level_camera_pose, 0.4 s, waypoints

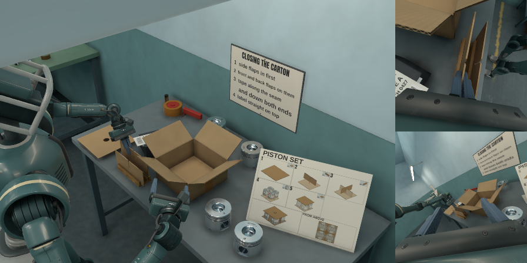R -101 852 945, -3 5 100, 95 33 1, 90. L -336 1128 1499, 33 87 -37, -75 0 -67, 2. Base. Camera 1228, -1 56 83, 100 2 0
R475713486497505600595533501090 L416782625533587463425500433002 B500500500

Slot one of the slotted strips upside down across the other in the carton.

R473719490502502600575566498033 L407767634533583456430491430000
